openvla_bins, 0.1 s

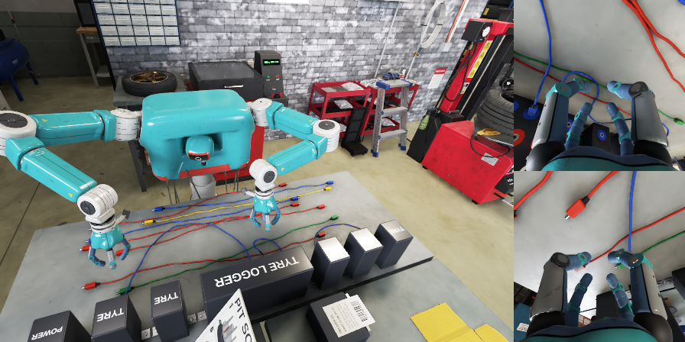R -435 266 768, -9 88 46, 54 43 -72, 36, tips 0 -25 123, 25 0 124, 0 25 123, -25 0 123. L 33 186 916, 6 86 52, -15 -50 85, 36, tips 0 25 123, 25 0 123, 0 -25 123, -25 0 123. Base. Camera 1591, 6 -80 -60

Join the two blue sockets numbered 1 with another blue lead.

122 124 134 128 140 136 73 128 128 128 128 128 128 128 128 128 128 128 128 134 122 138 130 117 121 73 128 128 128 128 128 128 128 128 128 128 128 128 128 128 128
